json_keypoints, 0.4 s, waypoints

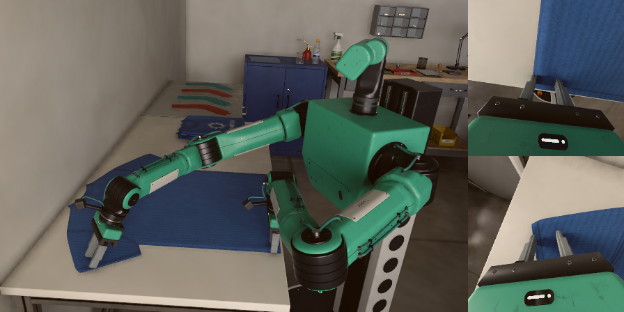R 857 -50 18, 47 8 -88, 16 -99 -1, 42. L 338 42 14, 0 0 -100, -40 -92 0, 40. Base. Camera 844 886 731, -36 -84 -40, -93 37 5
{"right": {"points": [801.3, -60.0, 124.1, 852.5, -19.7, 18.6, 862.2, -80.9, 18.1]}, "left": {"points": [337.8, 41.9, 134.3, 326.1, 14.1, 14.4, 349.8, 69.0, 14.2]}, "base": [0.0, 0.0, 0.000]}

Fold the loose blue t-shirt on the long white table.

{"right": {"points": [801.6, -60.2, 120.9, 852.8, -19.8, 15.5, 862.5, -81.1, 15.0]}, "left": {"points": [337.7, 41.6, 132.5, 326.0, 13.9, 12.5, 349.8, 69.0, 12.5]}}
